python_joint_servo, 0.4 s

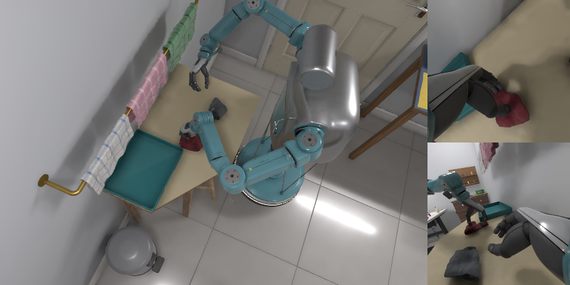R joints 105 37 -139 81 -149 -44 -71, 512 -103 891, -42 72 -55, 80 58 15, 27, tips 15 26 124, 21 67 125, 4 68 125. L joints 83 35 -87 99 61 -76 57, 512 136 838, -33 5 -94, -93 14 33, 41, tips 15 -19 124, 21 -74 126, 4 -75 126. Torso joints 258. Base. Camera 464 761 2213, -3 -41 -91, -99 -14 10
right.servo_j([1.834, 0.648, -2.422, 1.409, -2.592, -0.772, -1.235])
right.gripper.move(0.027)
right.move_thumb(0.015, 0.026, 0.124)
right.move_index(0.021, 0.067, 0.125)
right.move_middle(0.004, 0.068, 0.125)
left.servo_j([1.455, 0.617, -1.515, 1.729, 1.061, -1.329, 1.002])
left.gripper.move(0.041)
left.move_thumb(0.015, -0.019, 0.124)
left.move_index(0.021, -0.074, 0.126)
left.move_middle(0.004, -0.075, 0.126)
torso.move(0.258)
base.move(0.000, 0.000, 0.000)

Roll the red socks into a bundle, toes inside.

right.servo_j([1.836, 0.649, -2.422, 1.410, -2.593, -0.771, -1.235])
right.move_thumb(0.015, 0.025, 0.124)
left.servo_j([1.399, 0.726, -1.531, 1.951, 0.751, -1.228, 1.158])
left.gripper.move(0.040)
left.move_middle(0.004, -0.074, 0.126)
